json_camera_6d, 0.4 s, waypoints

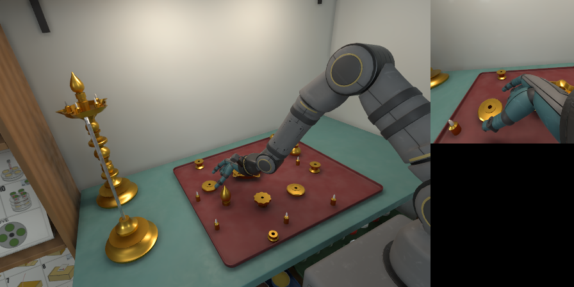R 2 117 797, -70 67 25, -12 -45 88, 48, tips 13 -2 105, 13 81 105, 5 37 63. Base. Camera 1378, -10 -88 -47
{"arm": {"position": [0.002, 0.117, 0.797], "rotation": [-0.708, -0.585, -0.395, -0.120, -0.452, 0.884], "gripper": 0.048, "thumb": [0.013, -0.002, 0.105], "index": [0.013, 0.081, 0.105], "middle": [0.005, 0.037, 0.063]}, "base": [0.000, 0.000, 0.000]}

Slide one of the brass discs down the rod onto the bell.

{"arm": {"position": [-0.015, 0.143, 0.808], "rotation": [-0.717, -0.576, -0.394, -0.120, -0.454, 0.883], "gripper": 0.039, "thumb": [0.013, 0.003, 0.105], "index": [0.013, 0.075, 0.106], "middle": [0.005, 0.036, 0.062]}, "base": [0.000, 0.000, 0.000]}
